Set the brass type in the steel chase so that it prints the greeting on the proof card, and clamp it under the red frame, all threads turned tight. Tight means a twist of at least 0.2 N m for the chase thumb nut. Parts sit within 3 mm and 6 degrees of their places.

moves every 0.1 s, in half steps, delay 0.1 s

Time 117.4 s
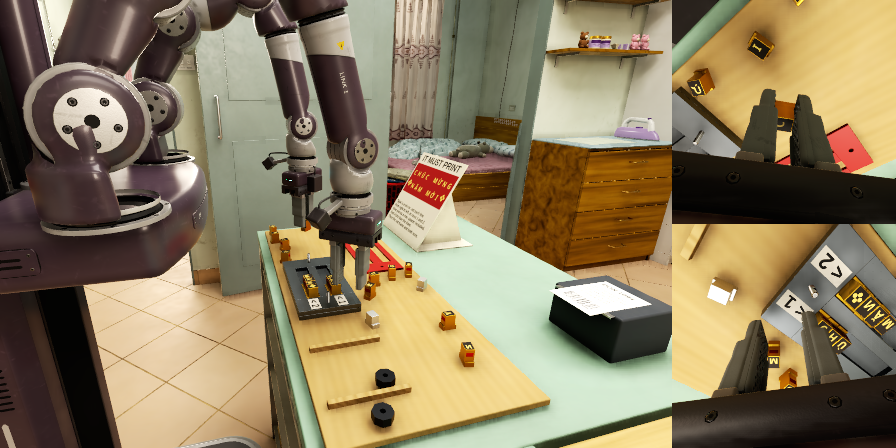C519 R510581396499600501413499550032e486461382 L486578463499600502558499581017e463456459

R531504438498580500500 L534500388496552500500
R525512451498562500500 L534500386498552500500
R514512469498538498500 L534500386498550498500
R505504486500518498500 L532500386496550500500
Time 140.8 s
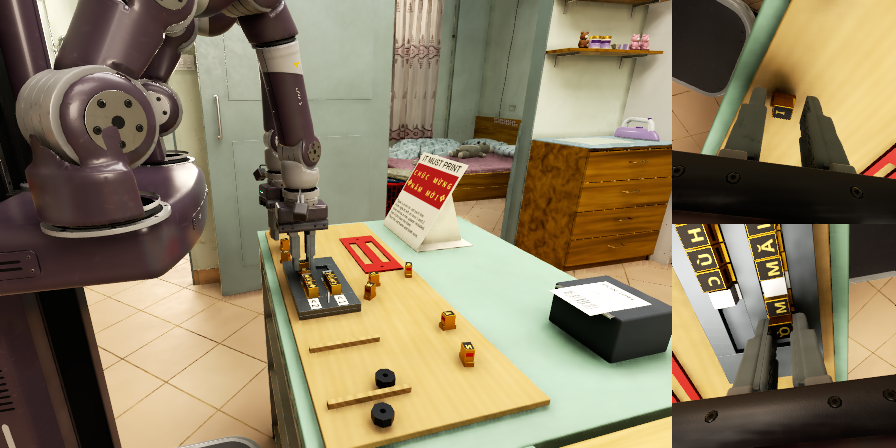C519 R487586424500600500403500475017e471465402 L473588467500600500584501554032e462461463

R500506496 L500516498
R498506496 L500508498
R498506498
R498504498
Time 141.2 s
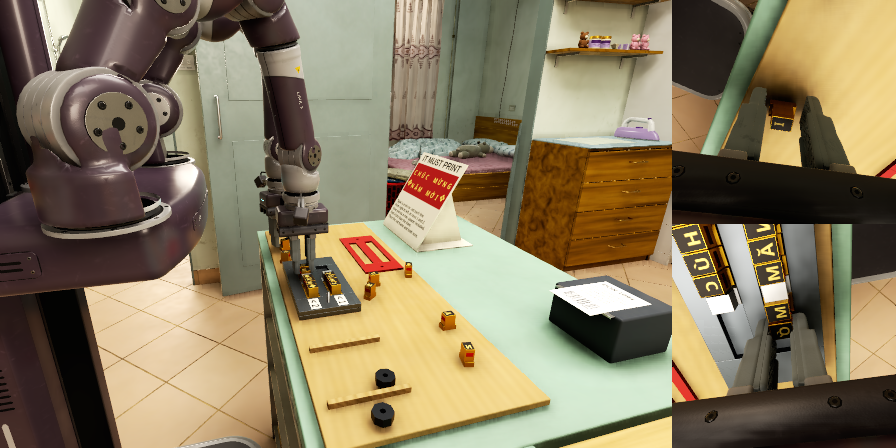C519 R487588424500600500403500475017e472467402 L473591467500600500585500553032e464465464

hold
L498498498500500500500
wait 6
R498498498500500500510e500500498 L498498496500500500468e512498503
R498498498500500500509e500502498
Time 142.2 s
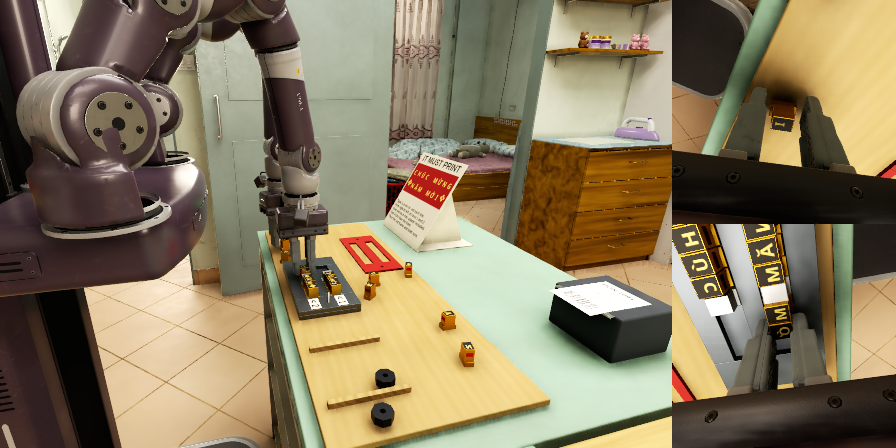C519 R487588424500600500403500475017e472467402 L473591467500600500585500553032e464465464

Re500500498 L498498498
hold
R500484498 L498486498
R500460498 L498462498e469468488
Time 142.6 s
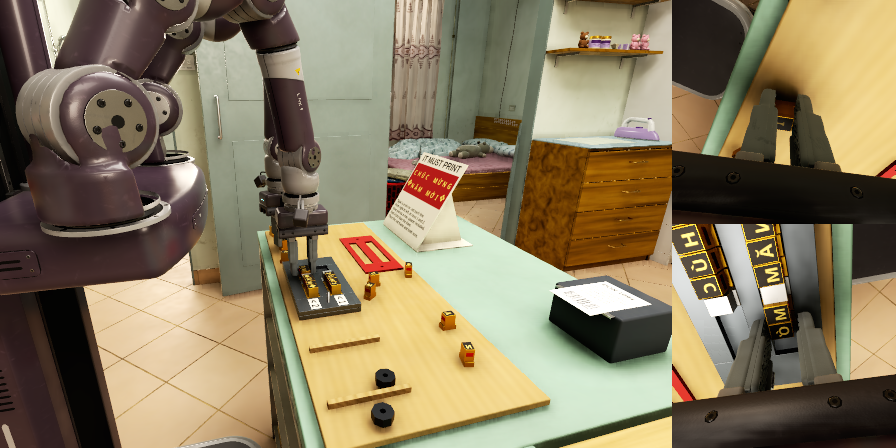C519 R487588424500600500403500475026e472467402 L473591467500600500585500553017e466465464

R508456492500494500506 L503444486500502500500e457454472
R527474481500482500500 L510440462500508500500
R554490469500464500500 L526454433500516500500
R580498458500450500500 L535478406500522502500
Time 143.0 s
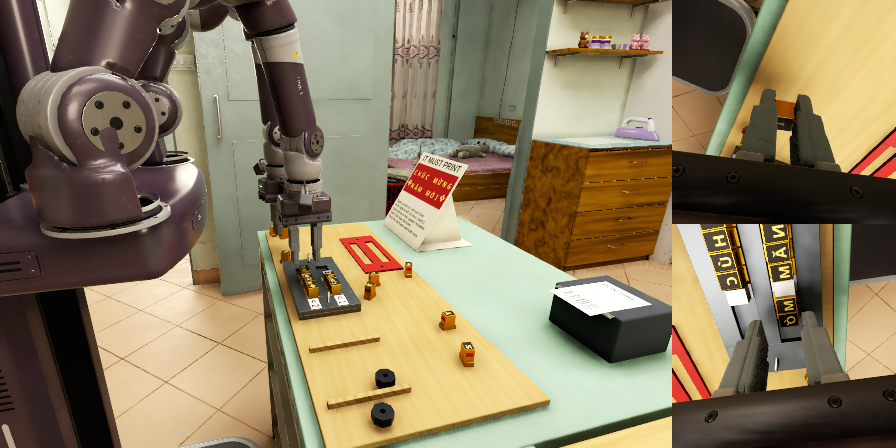C519 R490581422500600500405500469032e472462398 L473581463501600500586499550017e458456458

R593500451500442500500 L542494388500526502500
R595500449500440500500 L542500382498526500500
R583504454498446500500 L536502394496524500500
R564510465498458498500 L524506419496518500500
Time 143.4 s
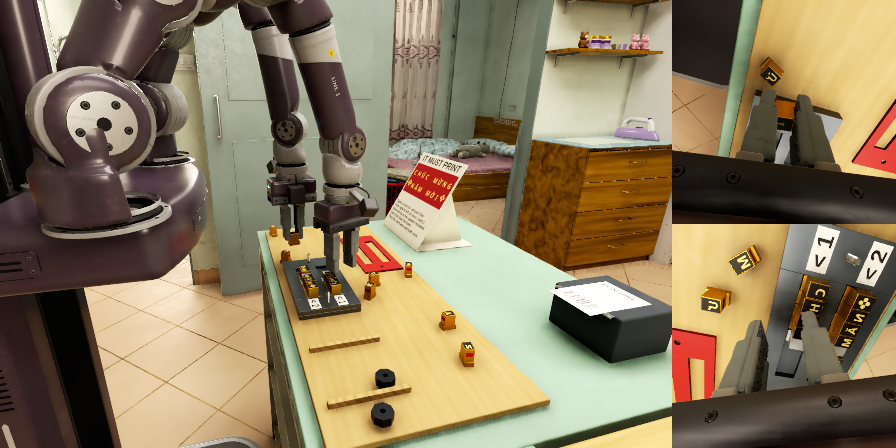C519 R509581413499600501425500434032e483464390 L482578441500600502594500534017e461455442

R539512478500472498500 L517518445498512498500
R517506491 L510534466498506498500
L503534482
L498518494
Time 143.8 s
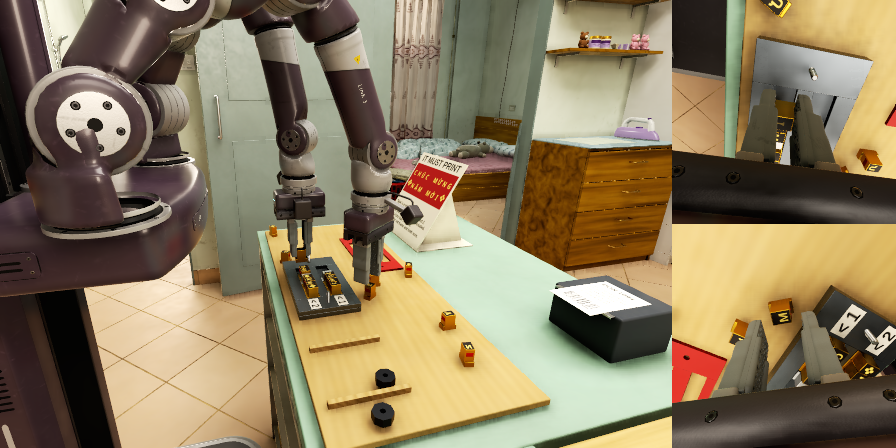C519 R518583408499600500441500419032e489467387 L486583428500600501597500525017e464460433

L498504498
hold
hold
hold
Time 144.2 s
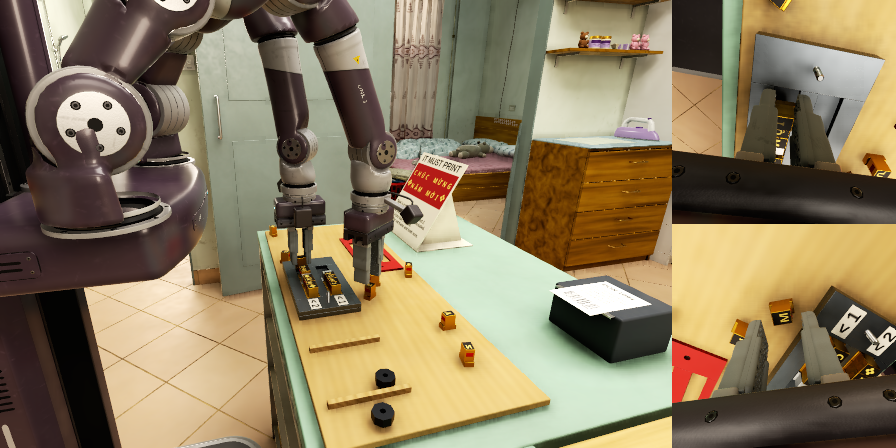C519 R518583408499600500441500419032e489467387 L486585427500600500597500525017e466462432

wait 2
L500498502
hold
L498498500
hold
R498500502 Le510498499
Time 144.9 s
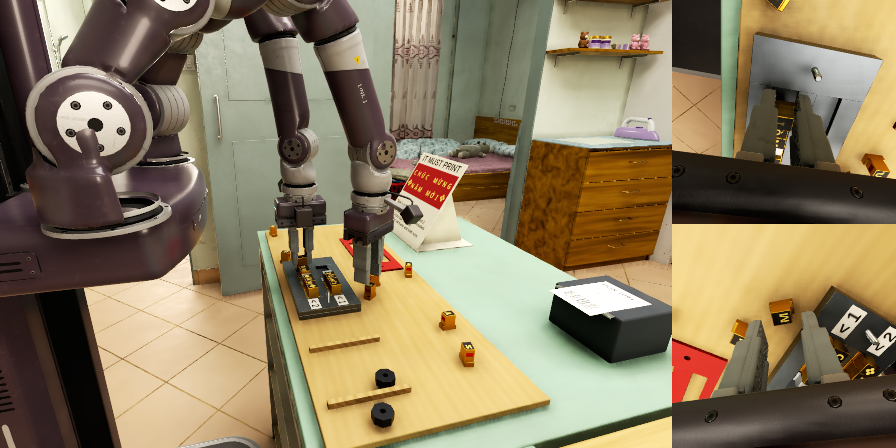C519 R518583408499600500441500419032e489467387 L487585428500600500597500525017e466462432

R498506502500498498500 L500502496
R496512504 L502506492
R494520502500498500500 L500510494
R496520502 L500508498
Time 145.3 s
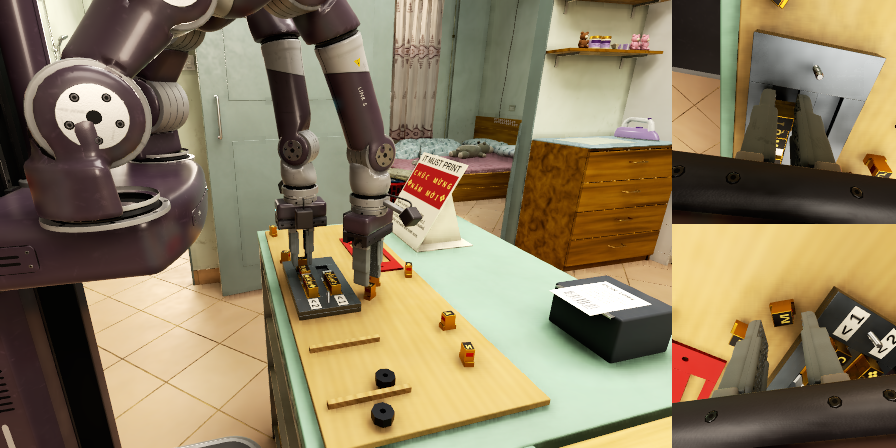C519 R518585408500600500442500419032e489468389 L487586427500600500597500525017e468462431

R498516502 L498508498
R498508500 L498506498
L498504498
L500502498
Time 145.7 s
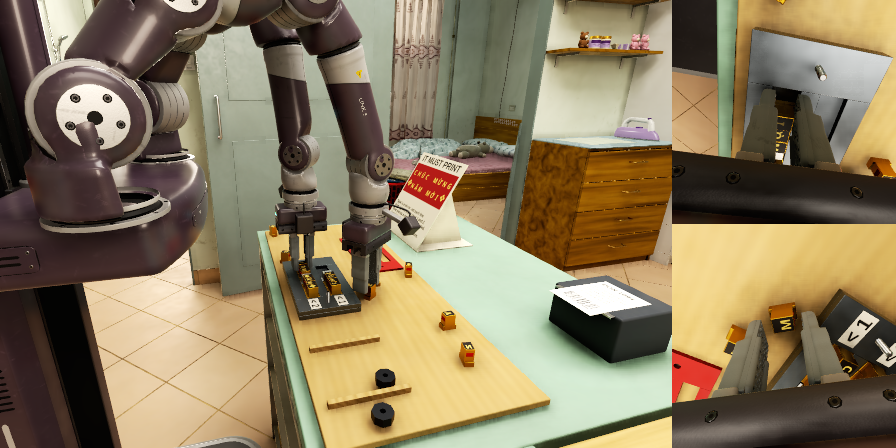C519 R518588409500600500442500418032e491471390 L487588426500600500597500525017e469464431

R498498500 L500502500
L498500500
hold
hold
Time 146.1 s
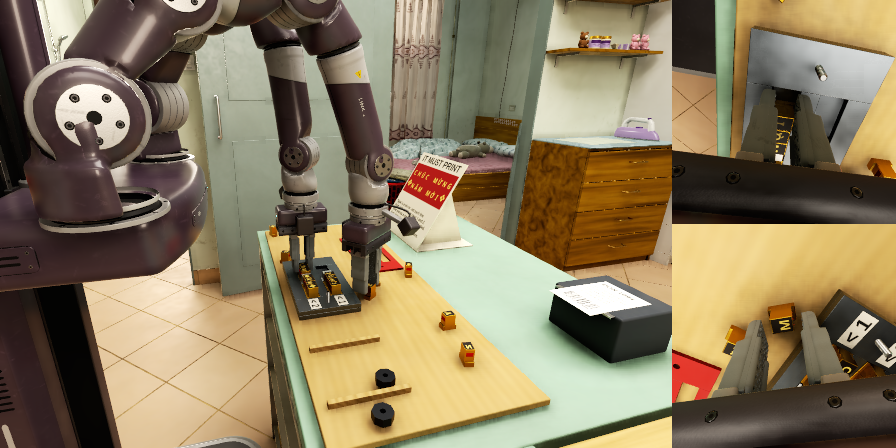C519 R518588409500600500442500418032e491471390 L487589426500600500597500525017e469464431

R498500500500500500468 L498500500500500500510
L498500500500500500509
R498498500
hold
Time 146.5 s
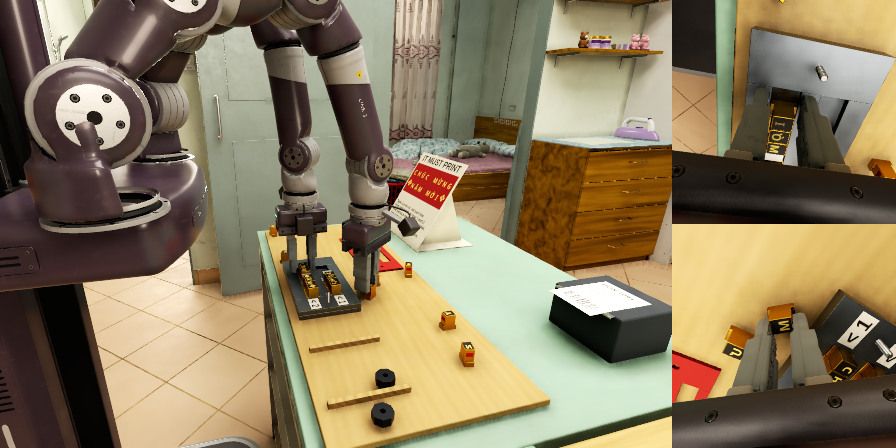C519 R518589409500600500442500418017e491471390 L487589426500600500597500525026e469465431

R498484500 L498484500
R500460500 L498458500
R492444506500508500500 L496452508500504500506
R479442517500520500500 L487474525500514500500
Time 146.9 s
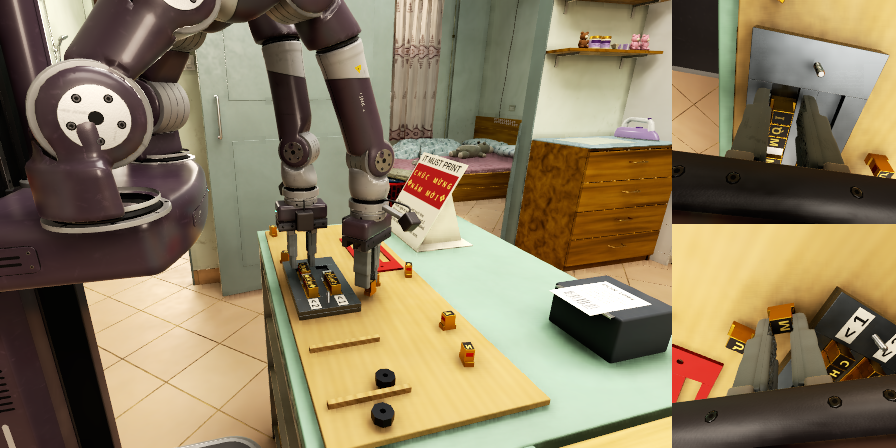C519 R518587409500600500442500418017e489468389 L487587426500600500597500525026e467461431

R464458532500534500500 L479492547500526500500
R449480547500550500500 L470498566500538500500
R441494555500560500500 L466498576500544500500
R437498557500562500500 L464496582500546500500
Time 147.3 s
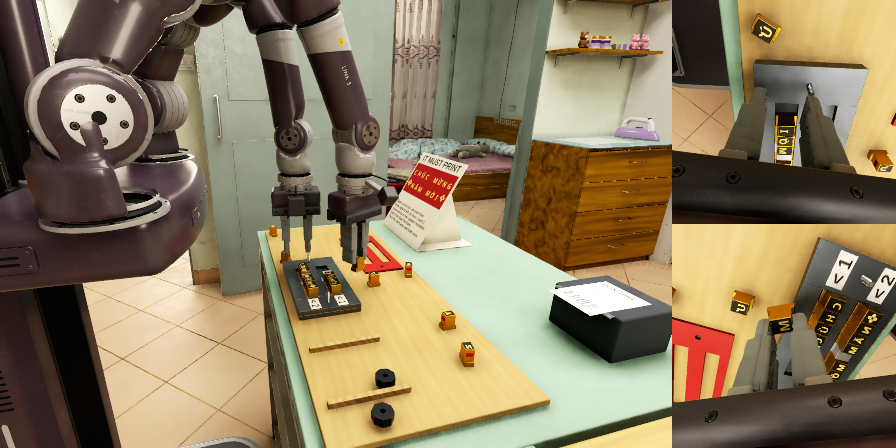C519 R511576415500600500424500435017e482462391 L483581435500600500600500507032e464457438

R441500549500554500500 L468496572502542500500
R454504538500542500500 L475498555502534500500
R473516519502528502500 L484498533502520502500
R490534497
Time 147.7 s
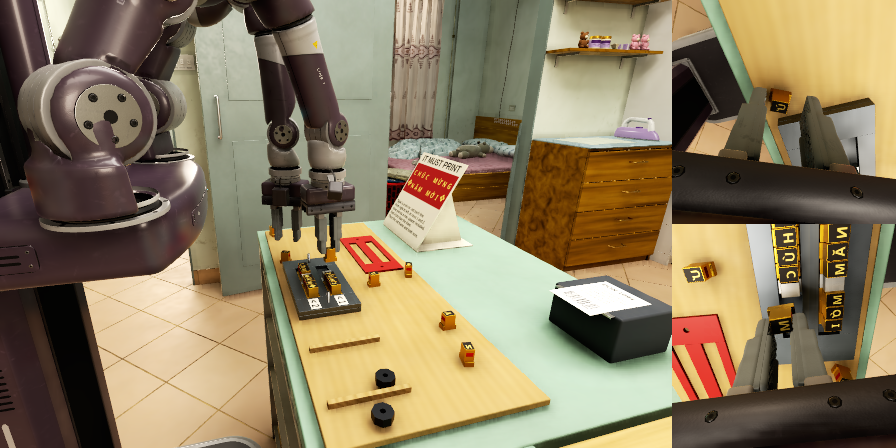C519 R499577425501600499405500469017e475462397 L477581451501600500597499477032e463456449

R499534488 L500498502500502500500
R500518492
hold
L496498500
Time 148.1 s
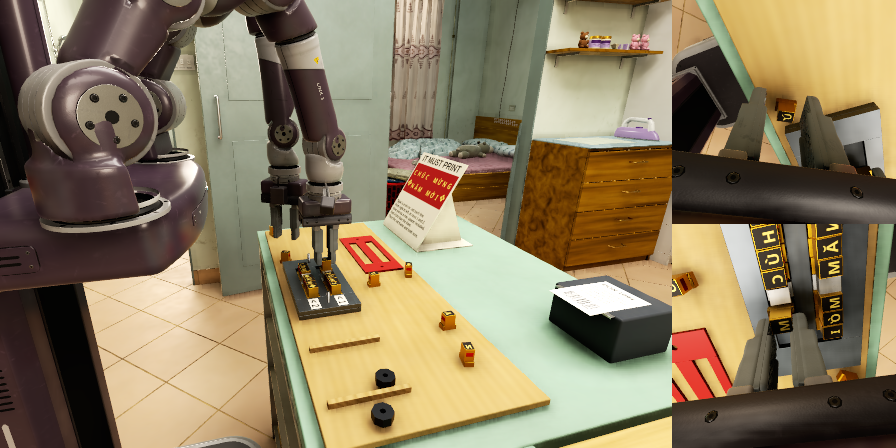C519 R498583425499600500403499475017e477466399 L477581453500600500596500473032e463456451

R498496498 L498498500
R498500496
R498504492
R498506492
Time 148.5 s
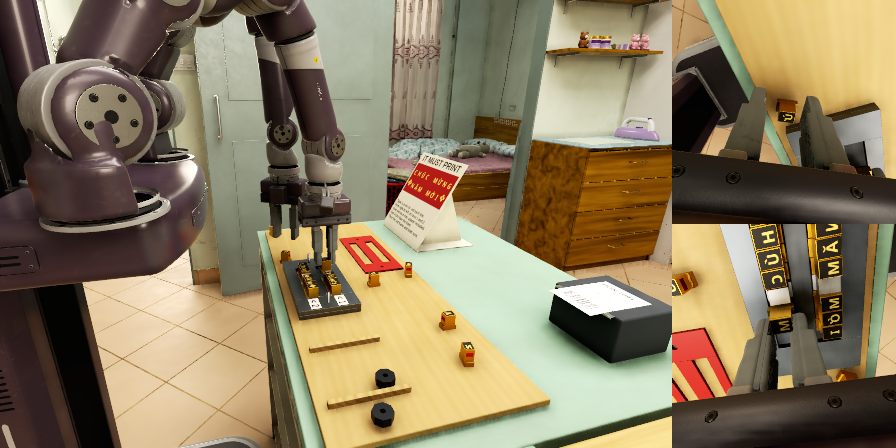C519 R498583425500600500403500475017e477466399 L476581453500600500596500474032e463456451

R498508494
R498508496
R500506496
R498506496
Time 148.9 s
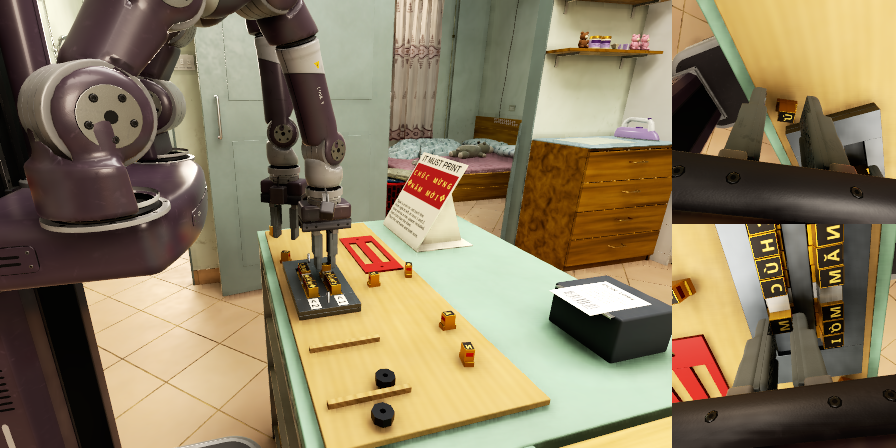C519 R498585424500600500403500475017e478467399 L476581453500600500596500474032e463456451

R498506498
hold
hold
hold
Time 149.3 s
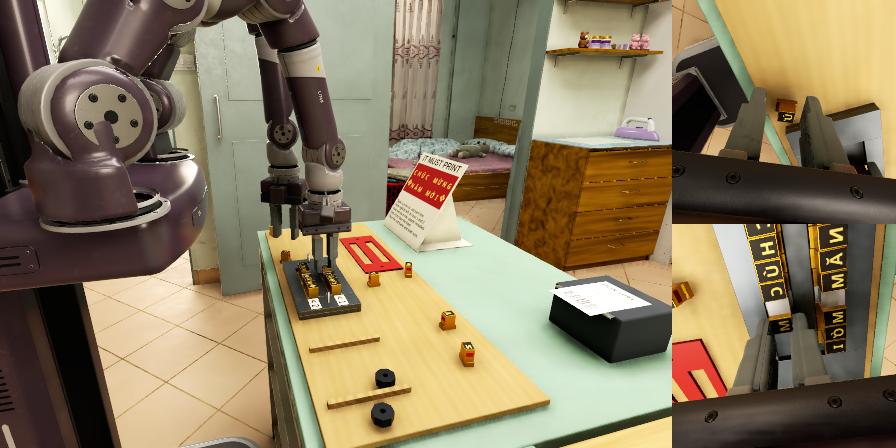C519 R498586423500600500403500475017e478468400 L476581453500600500596500474032e463456451

hold
hold
R498498496
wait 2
R498498498498502500510 L497500480
R498496498498502500509 L496502464
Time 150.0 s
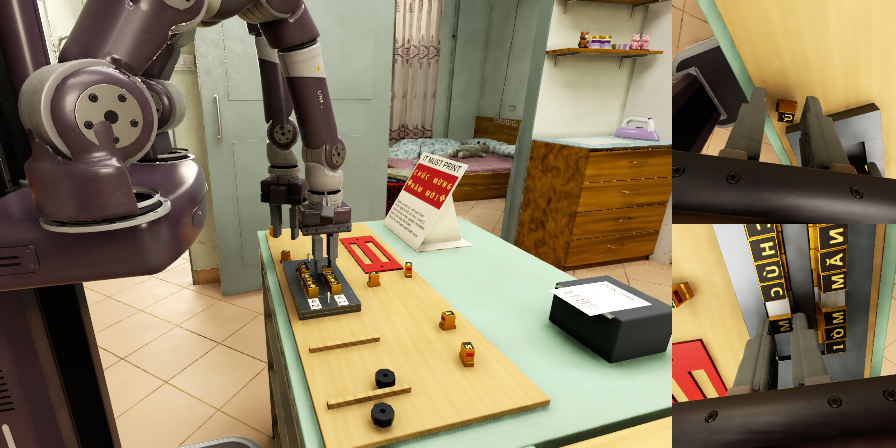C519 R498586423500600500403500475017e478468400 L476581453500600500596500474032e463456451

R498478498500500500500 L496508458
R500464494500502500506 L496514460e506512468
R515472479500516500500 L495510474e501508478
R532488458500534500500 Le498502492
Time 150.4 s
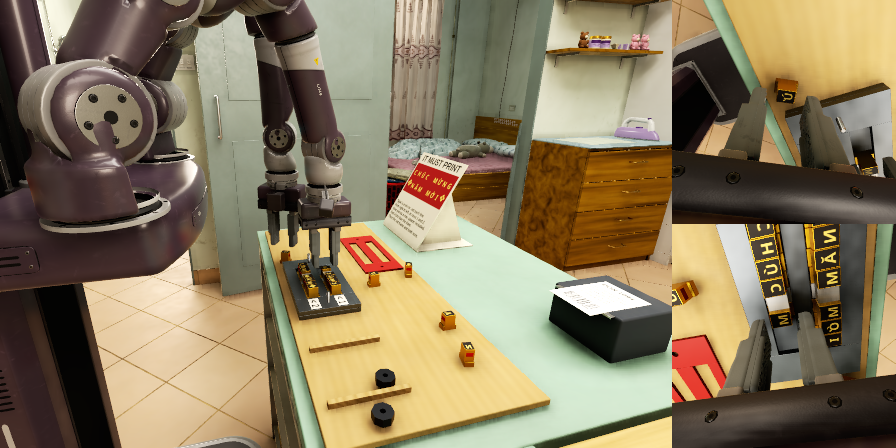C519 R498582423500600500403500476032e477465398 L476583445500600500596500474032e464457445

R554496433500556500500
R569498414500574500500
R573500404500580500500
R576500400498582498500
